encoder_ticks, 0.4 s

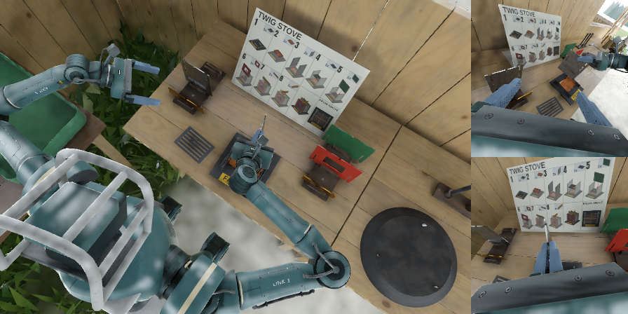R joints 85 48 -84 130 -147 71 73, 505 -101 203, 82 24 -52, 29 -96 0, 3. L joints 30 86 -16 126 -65 44 -11, 431 229 275, 53 -70 -47, -74 -66 14, 110. Torso joints 357. Base. Camera 152 -248 1122, 26 17 -95, 57 -82 1
3011,2591,1089,3525,379,2858,2881,3,2393,3032,1870,3482,1304,2552,1921,110,357,0,0,2048

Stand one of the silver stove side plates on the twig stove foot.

3011,2591,1090,3527,377,2859,2882,0,2392,3034,1871,3483,1305,2549,1920,110,357,-13,38,1933
